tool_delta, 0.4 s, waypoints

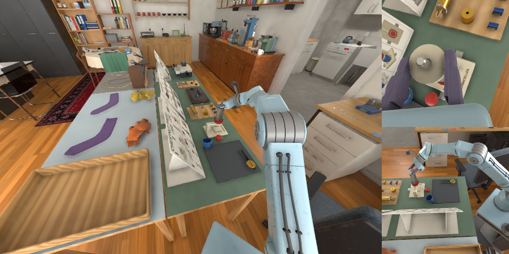R 202 406 673, -57 55 61, 74 1 68, 41. Base. Camera 1425, 0 67 74, 100 0 0

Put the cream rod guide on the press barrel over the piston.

R492500505499500501491 B500499500
